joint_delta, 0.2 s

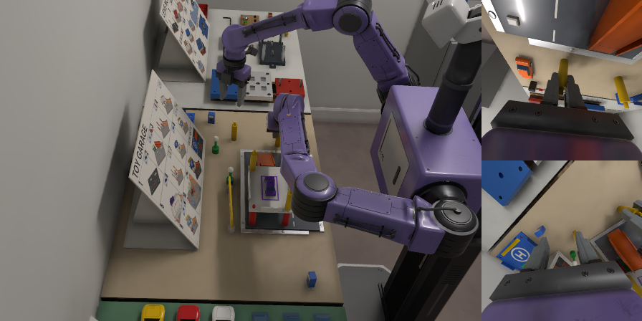R joints 147 -1 -16 90 30 -69 -61, 540 -340 123, 0 0 -100, -88 48 0, 52. L joints 90 -9 87 80 -72 -67 19, 387 -267 50, 1 -50 -87, 100 2 0, 17. Torso joints 634. Base. Camera 549 908 1058, -3 -72 -69, -100 -1 6

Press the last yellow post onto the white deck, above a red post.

R503493503500500493505495 L507507504509507496504483 B500500500
